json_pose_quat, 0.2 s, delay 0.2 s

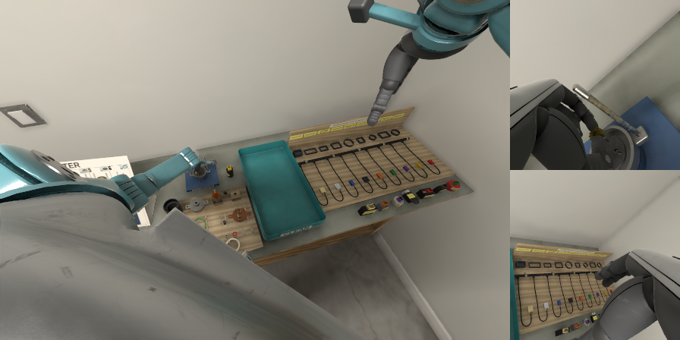R 458 22 577, 0 0 -100, 100 0 0, 96, tips 15 -12 123, 21 106 124, 4 106 125. L 401 565 64, 2 4 -100, -60 -80 -5, 3, tips 18 -33 106, 19 -59 108, 7 -44 65. Base. Camera 76 41 781, 51 33 -79, 55 -84 0
{"right": {"position": [0.458, 0.022, 0.577], "rotation": [0.000, -0.707, -0.707, 0.000], "gripper": 0.096, "thumb": [0.015, -0.012, 0.123], "index": [0.021, 0.106, 0.124], "middle": [0.004, 0.106, 0.125]}, "left": {"position": [0.401, 0.565, 0.064], "rotation": [0.023, -0.948, 0.316, -0.004], "gripper": 0.003, "thumb": [0.018, -0.033, 0.106], "index": [0.019, -0.059, 0.108], "middle": [0.007, -0.044, 0.065]}, "base": [0.000, 0.000, 0.000]}

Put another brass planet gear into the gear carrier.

{"left": {"position": [0.400, 0.564, 0.057], "gripper": 0.000, "thumb": [0.018, -0.034, 0.104], "index": [0.019, -0.055, 0.106]}}
